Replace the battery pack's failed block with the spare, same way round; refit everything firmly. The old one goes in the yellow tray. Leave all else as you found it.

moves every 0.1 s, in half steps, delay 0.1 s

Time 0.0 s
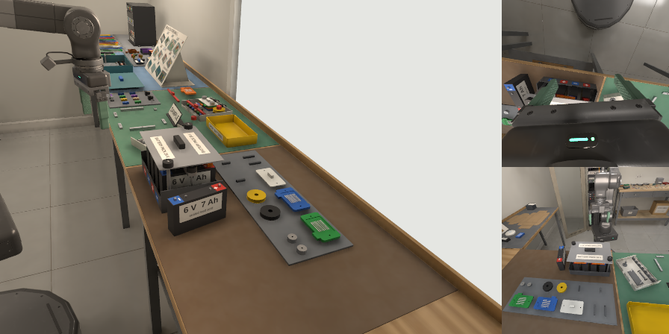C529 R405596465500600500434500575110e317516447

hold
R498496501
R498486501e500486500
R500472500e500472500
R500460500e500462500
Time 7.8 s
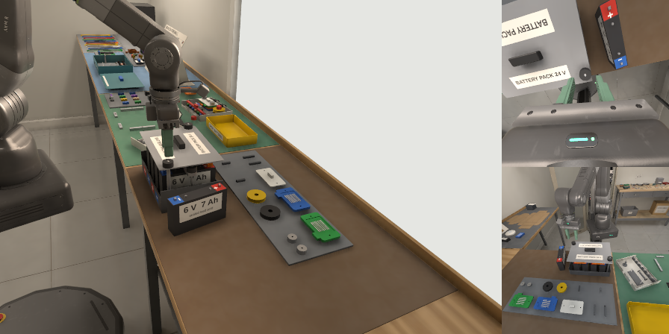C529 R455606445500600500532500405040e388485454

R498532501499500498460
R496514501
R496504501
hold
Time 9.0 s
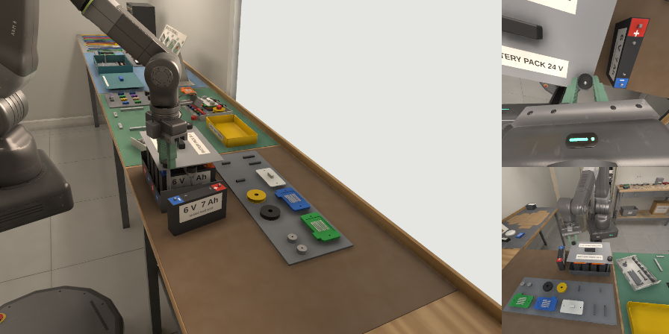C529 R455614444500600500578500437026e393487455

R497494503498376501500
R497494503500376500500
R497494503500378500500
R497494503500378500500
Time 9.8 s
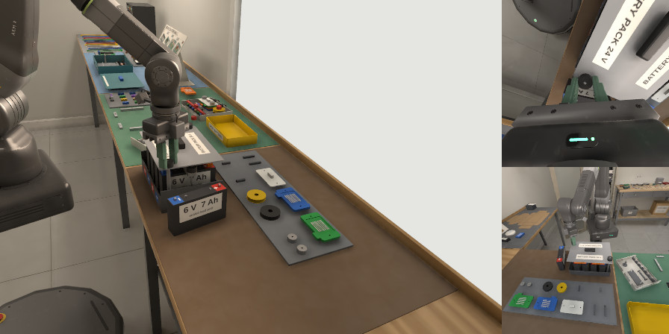C529 R455614444501600500544500590026e393487455

R494494502498376501500
R494494502498376501500
R494494500498378501500
R494494500498378501500
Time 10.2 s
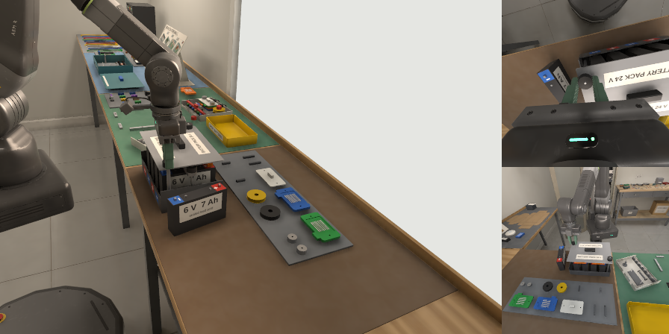C529 R455614445501600500457500590026e393487455

R496494499498378501500
R496494499498376501500
R496494499497376499500
R496494499497378499500
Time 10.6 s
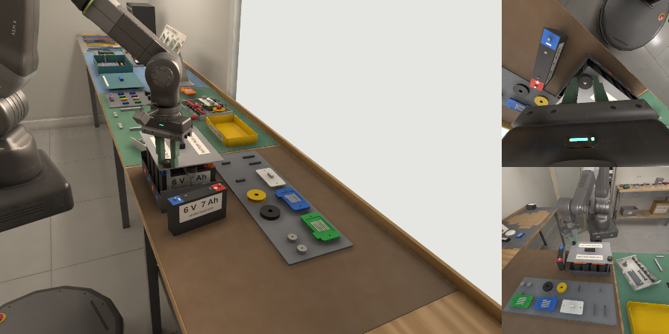C529 R455614445500600501403500523026e393487455

R496494499497378499500
R497494499500376500500
R497494499500376500500
R497494499499378498500
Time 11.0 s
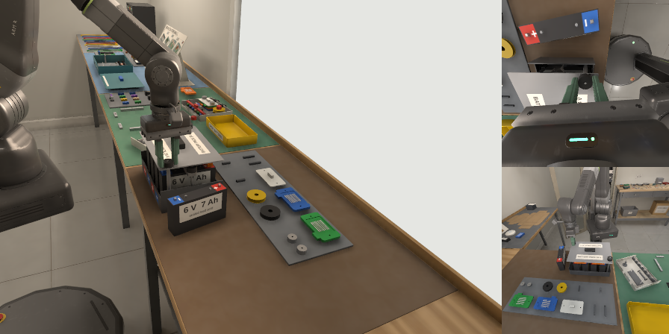C529 R455614445500600500422500437026e393487455

R498494501499388498500
R498494501499428498500
hold
hold
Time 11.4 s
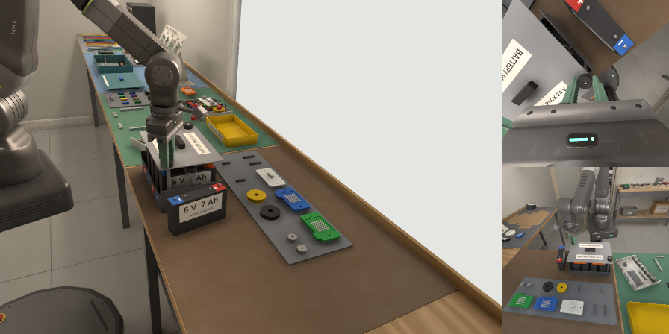C529 R455614445500600500485500401026e393487455

hold
R498494501500500500511
hold
hold
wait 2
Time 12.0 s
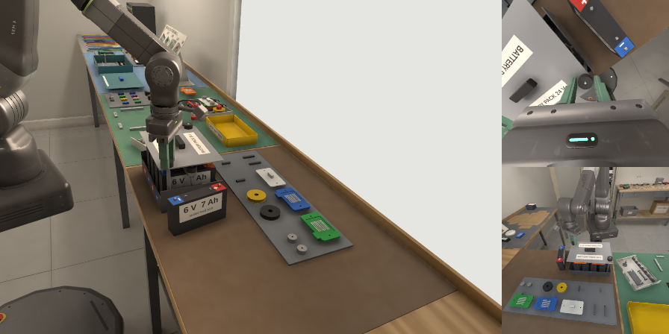C529 R455614445500600500487500401037e393487455

hold
R498500501500526500500
R498500501500574500500
R498500501500608500500
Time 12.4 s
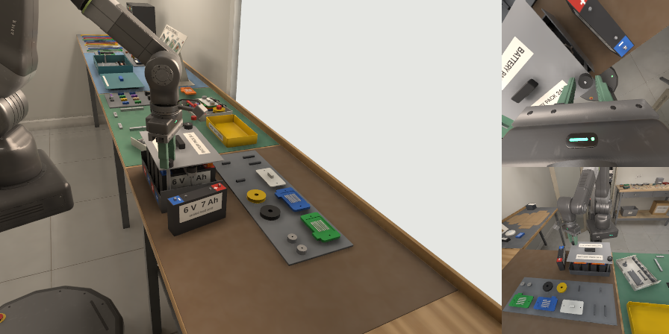C529 R455613445500600500480500402037e393487455

R498498501500620500500
R498498501500622500500
R498500501500622500500
R498500501500622500500
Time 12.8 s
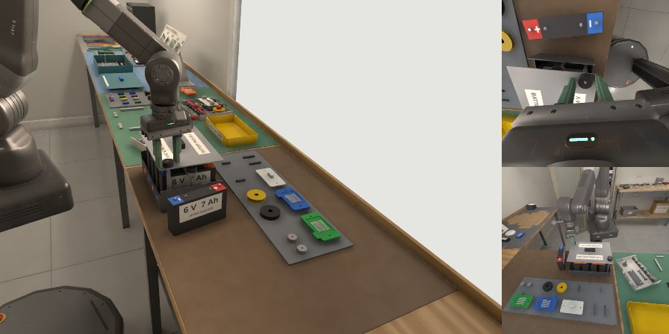C529 R455613445500600500414500449037e393487455

R498500501500622500500
R498498501500622500500
R496498501500622500500
R498498501500620500500
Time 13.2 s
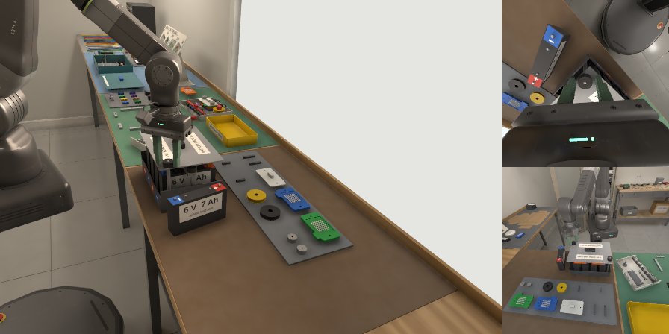C529 R455614445500600500407500536037e393487455

R498500501500620500500
R497500499500622500500
R497500499500622500500
R498500501500622500500
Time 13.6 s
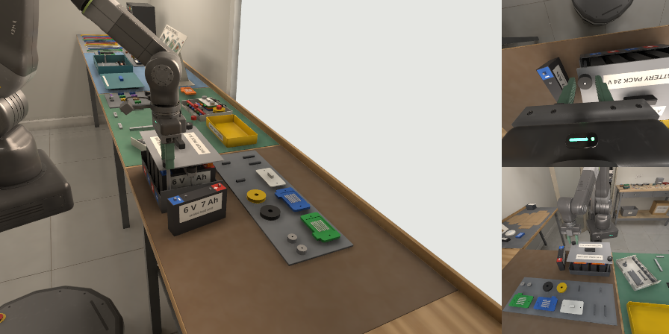C529 R455614445500600500470500595037e393487455

R498500501500622500500
R498498501499622498500
R498498501499622498500
R498498501502620499500
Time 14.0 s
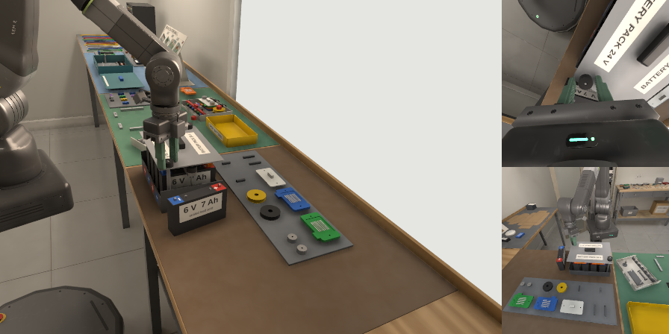C529 R455614444500600499556500583037e393487455

R498500501502620499500
R498500501500622500500
R496500501500622500500
R498500501500622500500
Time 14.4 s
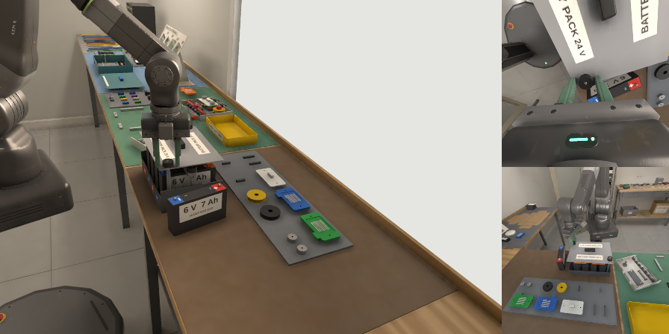C529 R455614445500600500600500508037e393487455

R498498501499622498500
R498498501499594498463
R498498501500546500500
hold
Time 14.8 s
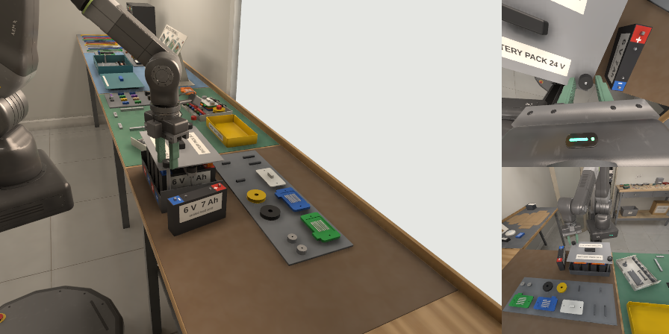C529 R455614445500600500574500432037e393487455

hold
hold
hold
R496498501500474500500
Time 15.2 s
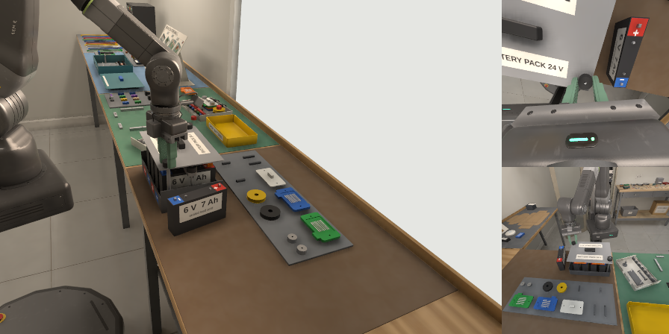C529 R455614444500600500570500428026e393487455

R496498501500426500500
R496496501500392500500
R496494501500380500500
R496494501500378500500
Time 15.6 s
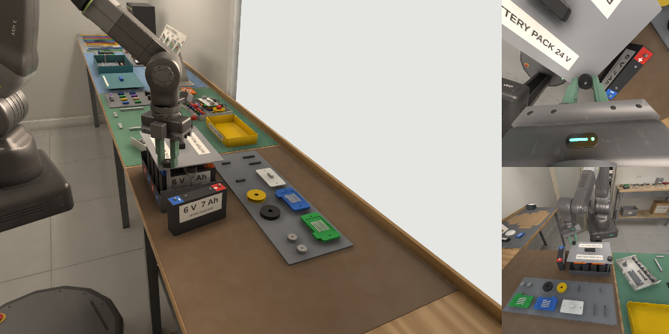C529 R455614444500600500597500477026e393487455

R496494501500376500500
R496494501500376500500
R496494501500378500500
R496494501500378500500
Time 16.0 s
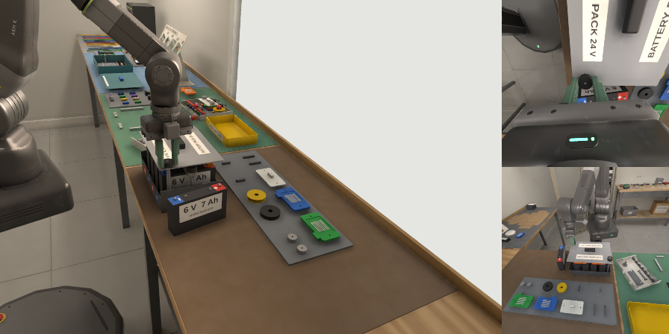C529 R455614444500600500578500562026e393487455

R496494501500378500500
R496494501500378500500
R496494501500378500500
R496494501500376500500
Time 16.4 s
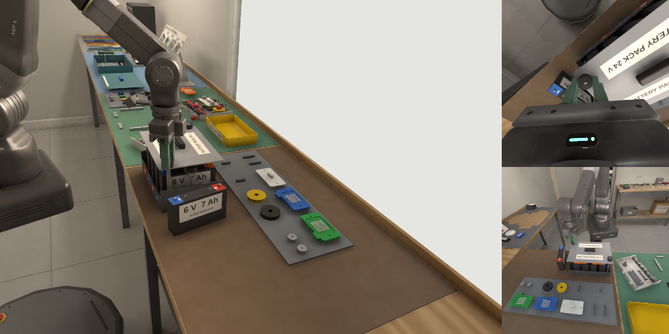C529 R455614445500600500501500600026e393487455

R496494501498376501500
R496494501498378501500
R496494501498378501500
R496494499498378501500
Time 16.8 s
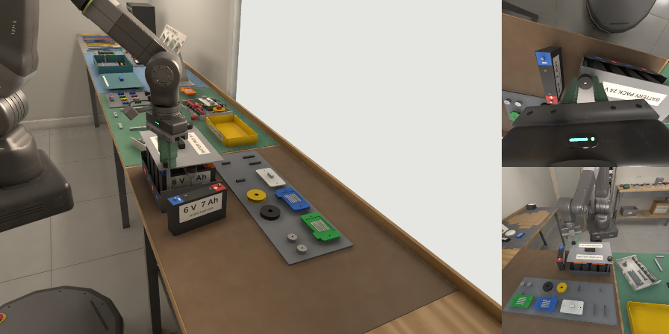C529 R455614445500600500422500563026e393487455

R496494499500378500500
R496494499500378500500
R496494501500376500500
R496494501498378501500
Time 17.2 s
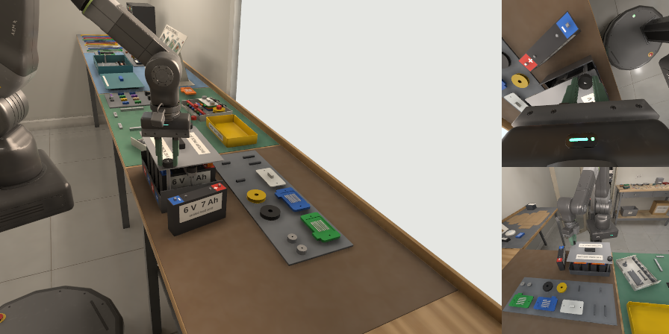C529 R455614445500600500402500478026e393487455

R496494501499378498500
R498494501500378500500
R498494501500378500500
R498494501500404500500
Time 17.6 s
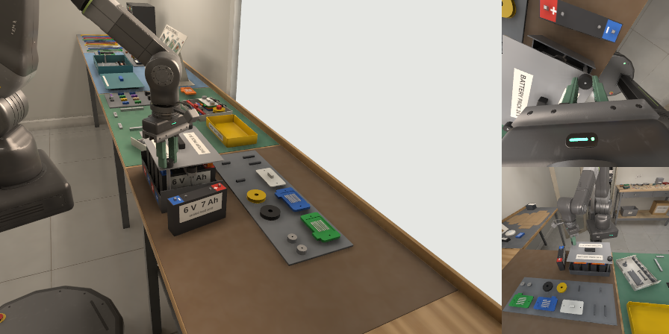C529 R455614445500600500457500410026e393487455

R498494501500452500500
hold
hold
R498494501500500500511
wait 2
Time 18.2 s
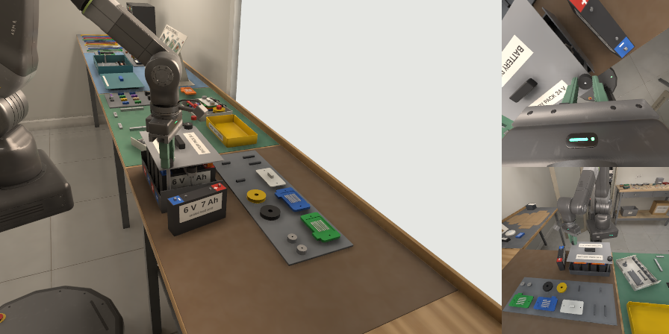C529 R455614445500600500488500401026e393487455

hold
hold
hold
R496500501500508500500
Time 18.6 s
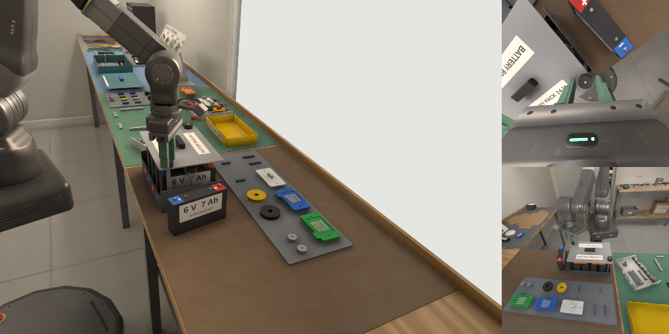C529 R455613445500600500488500401037e392487455

R496500501500550500500
R498500501500596500500
R498500501500616500500
R498500501500620500500
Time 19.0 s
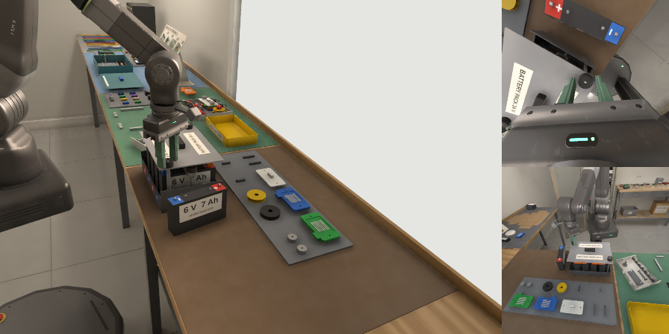C529 R455613445500600500444500417037e392487455

R498498501500622500500
R498498501500622500500
R497500499500622500500
R496500499500622500500
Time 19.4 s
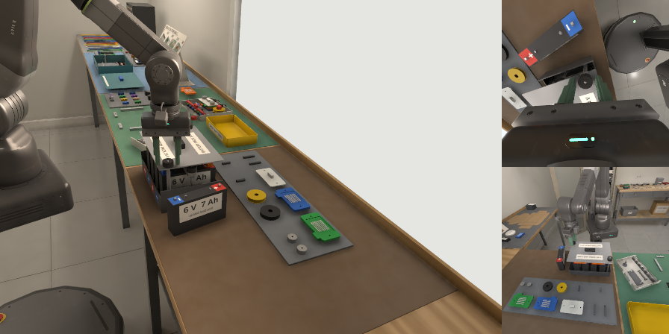C529 R455613445500600500400500492037e392487455

R498500501500622500500
R498498501500620500500
R498500501500620500500
R498500501500622500500
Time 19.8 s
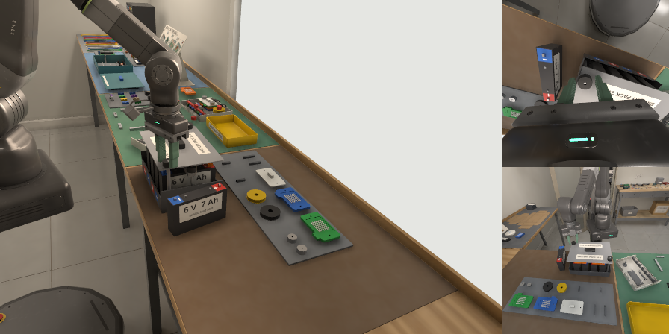C529 R455613445500600500431500573037e393487455

R498500501500622500500
R498498501500622500500
R498498501500622500500
R498498501499622498500
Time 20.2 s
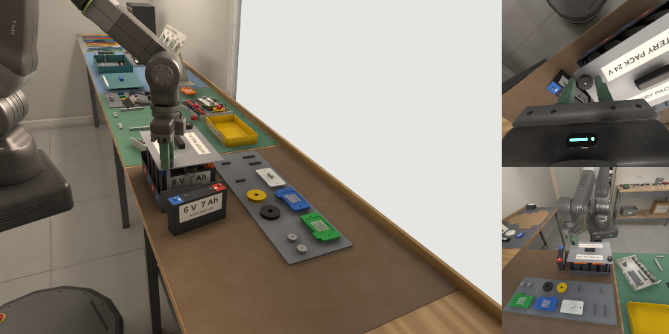C529 R455614445500600500514500599037e393487455

R498500501499622498500
R498500501502620499500
R498500501502620499500
R498498501500622500500
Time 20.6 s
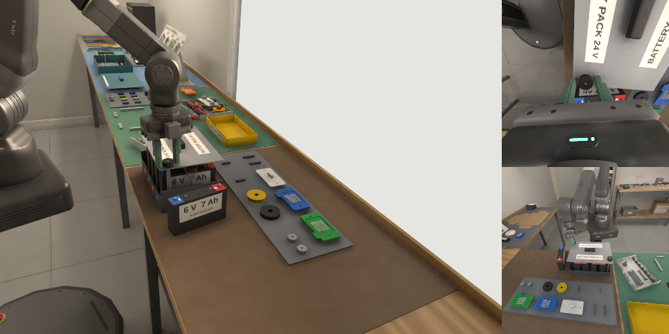C529 R455614445500600500586500551037e393487455

R498498501500622500500
R498500501500622500500
R498500501500622500500
R498500501499614498463
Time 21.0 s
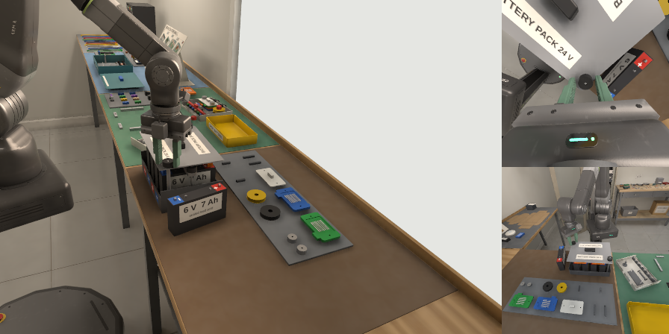C529 R455614445500600500593500464037e393487455

R498498501499572498500
hold
hold
R496500501500500500500
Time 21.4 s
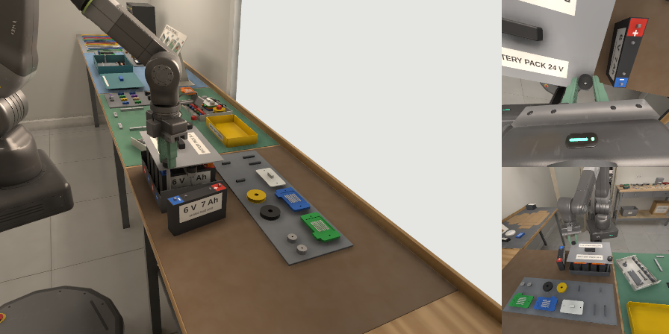C529 R455614445500600500570500428027e393487455

hold
R496500501500492500500
R496498501500450500500
R496496501500404500500
R496496501500382500500
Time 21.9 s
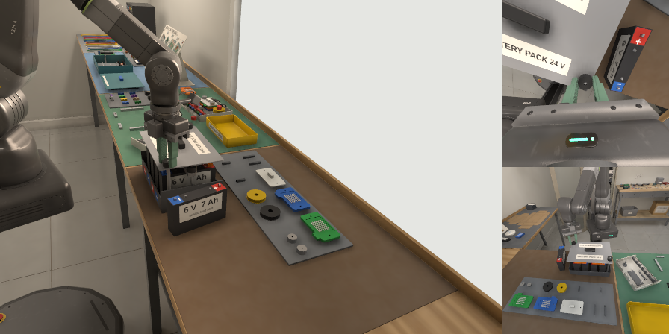C529 R455614445500600500585500447027e393487455

R496494501500378500500
R496494501500378500500
R496494501500376500500
R496494501498376501500
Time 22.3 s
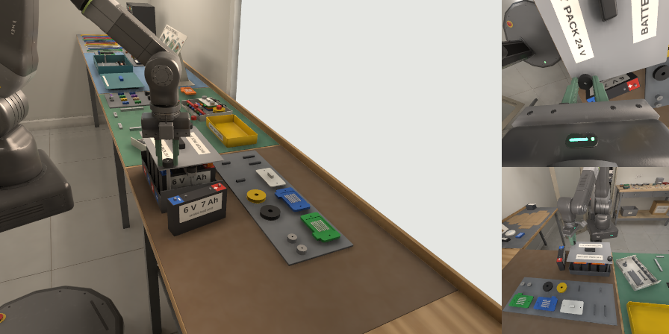C529 R455614445500600500595500532027e392487455

R496494501498378501500
R496494501498378501500
R496494501498376501500
R496494501498376501500
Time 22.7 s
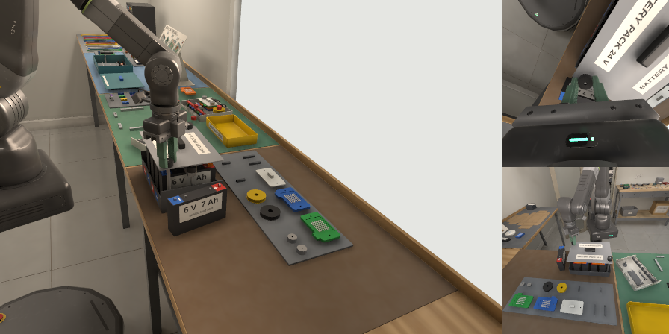C529 R455614445501600500534500594027e392487455

R496494501498376501500
R496494501498378501500
R496494501498378501500
R496494501498376501500
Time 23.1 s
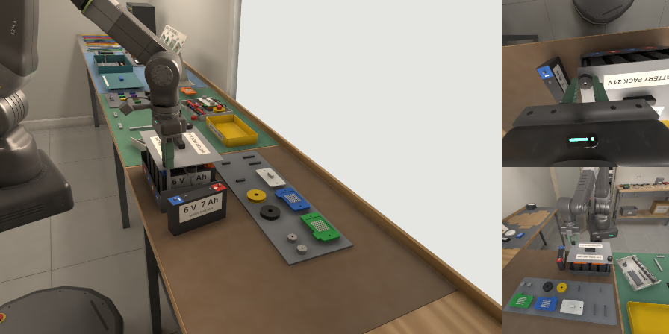C529 R455614445500600500448500585027e392487455

R496494501498376501500
R496494501497378499500
R496494501499378498500
R496494501500376500500
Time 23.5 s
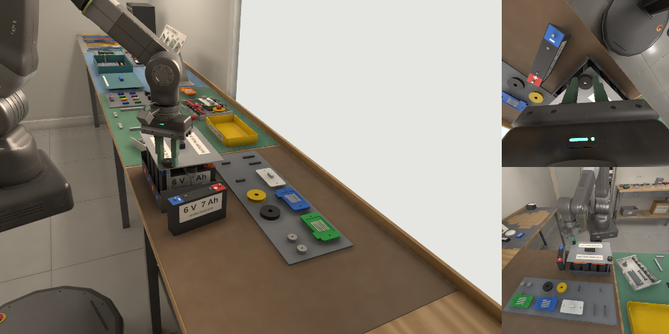C529 R455614445500600500401500512027e393487455

R496494501500376500500
R496494501500376500500
R496494501500376500500
R496494501500378500500
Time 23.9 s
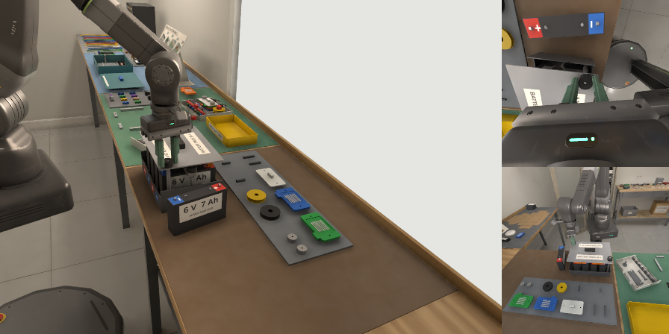C529 R455614445500600500429500429027e393487455

R496494501500386500500
R496494501500426500500
hold
R496494501500494500500
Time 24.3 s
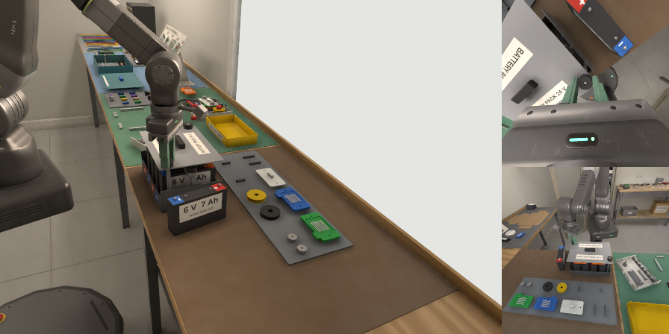C529 R455613445500600500486500401027e392487455

hold
hold
R496494501500500500510
hold
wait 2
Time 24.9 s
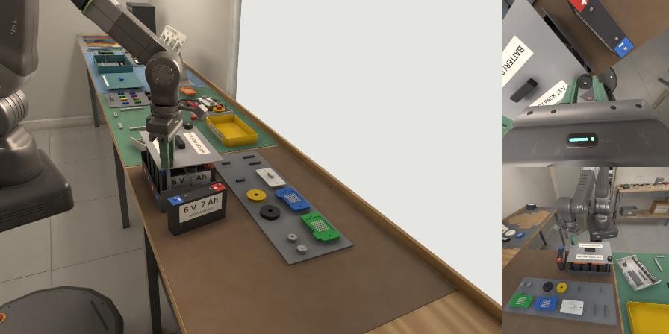C529 R455613445500600500487500401027e392487455

hold
hold
R500500500500508500500
R498500501500550500500
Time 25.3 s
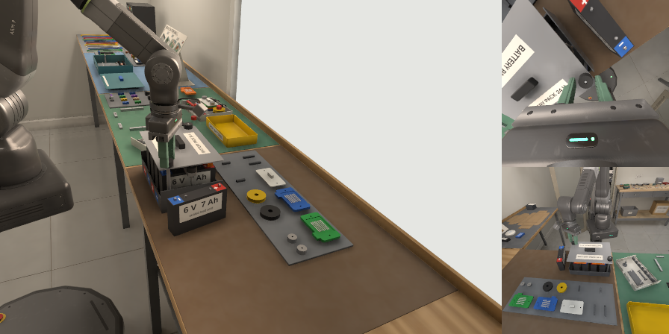C529 R455613445500600500487500401037e392487455

R498500501500594500500
R498498501499616498500
R498498501499622498500
R498498501500622500500
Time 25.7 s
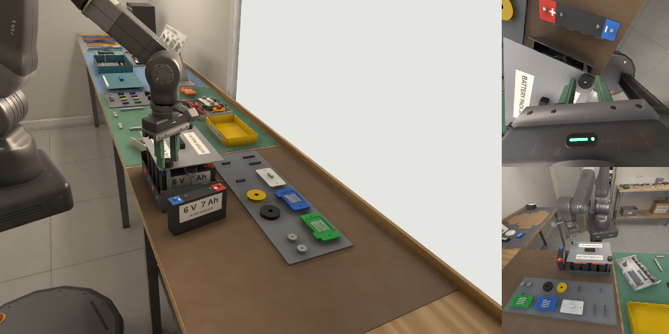C529 R455613445500600500435500424037e392487455

R498500501500622500500
R498500501500622500500
R496500501500620500500
R498500501502620499500
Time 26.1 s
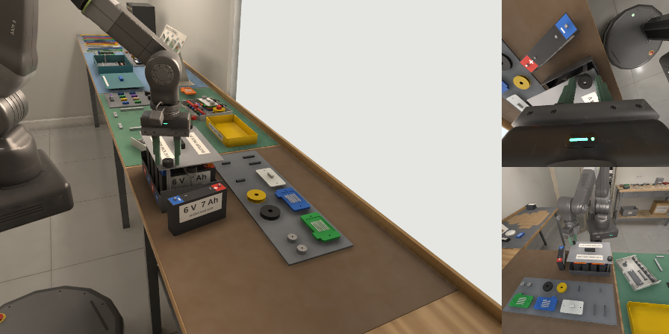C529 R455613445500600500400500503037e392487455

R498500501500622500500
R497498499500622500500
R498498501500622500500
R498500501500622500500
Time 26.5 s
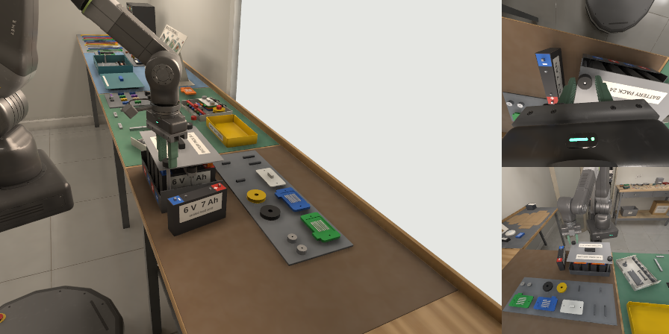C529 R455613445500600500440500580037e392487455

R498500501500622500500
R498500501499622498500
R498498501499620498500
R498498501502620499500
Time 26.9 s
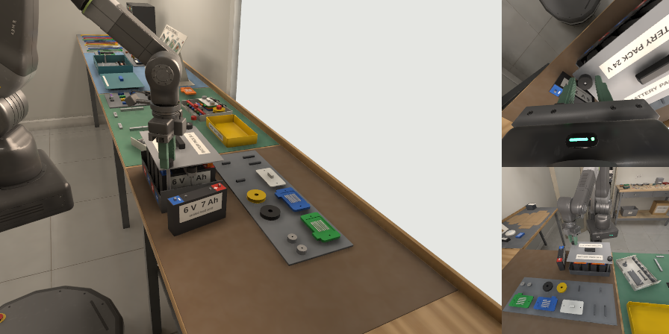C529 R455613445500600500526500597037e393487455

R498498501502622499500
R498500501500622500500
R498500501500622500500
R498500501500622500500
